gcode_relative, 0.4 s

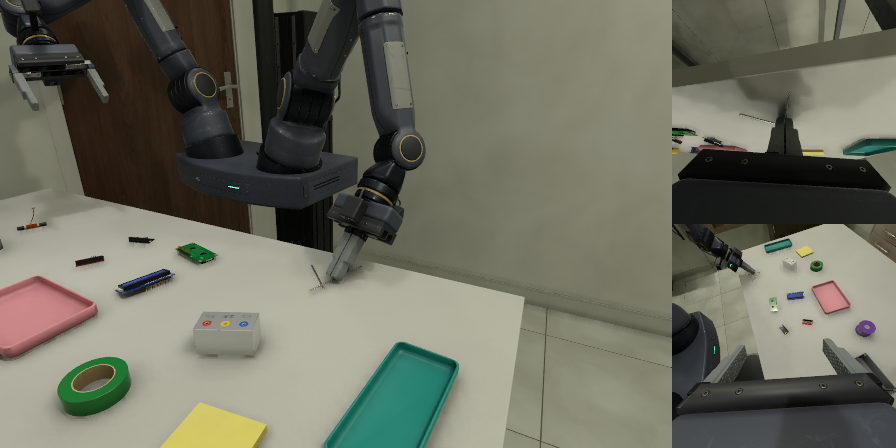R 437 -79 256, 8 73 -68, 99 -15 -5, 110. L 352 486 16, 65 -12 -75, 18 98 0, 1. Camera 811 799 322, -76 -52 -38, -57 83 0

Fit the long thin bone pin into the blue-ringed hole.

T1 G91 G1 X-0.1 Y0.1 Z0.1
T2 G91 G1 X8.8 Y-2.0 Z41.5 A9.0 B-1.4 C-5.6 S0.0
